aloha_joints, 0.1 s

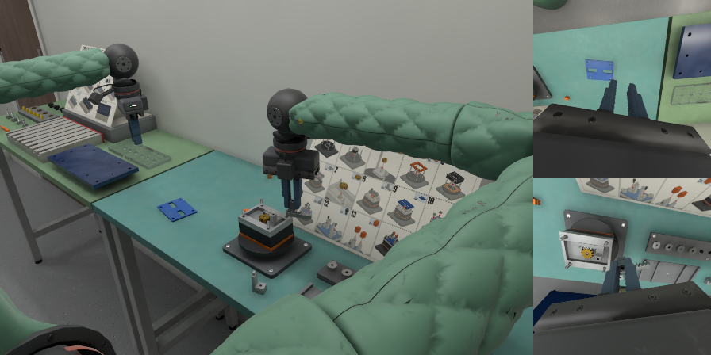R joints 99 33 -98 107 -84 85 66, 729 -36 1007, 0 -1 -100, 12 -99 1, 11. L joints 104 63 -99 98 97 -92 0, 785 461 1063, 0 -1 -100, 56 83 -1, 20. Torso joints 642. Camera 6 -388 1487, 77 44 -46, 47 -88 -5
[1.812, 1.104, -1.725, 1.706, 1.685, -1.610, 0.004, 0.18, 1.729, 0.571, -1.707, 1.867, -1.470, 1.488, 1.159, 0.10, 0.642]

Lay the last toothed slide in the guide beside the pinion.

[1.813, 1.103, -1.725, 1.707, 1.686, -1.610, 0.005, 0.18, 1.739, 0.470, -1.700, 1.799, -1.444, 1.492, 1.390, 0.00, 0.642]
